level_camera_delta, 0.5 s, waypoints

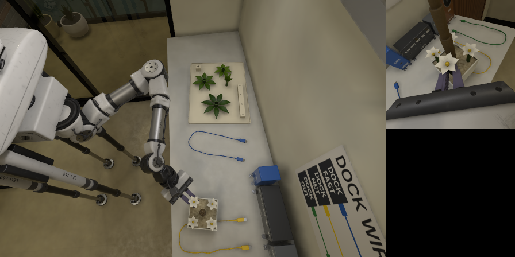R -38 757 56, 59 63 -50, -65 1 -76, 11. Base. Camera 906, -5 90 43, 100 5 0

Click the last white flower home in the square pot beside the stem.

R501511499500499500489 B500500500
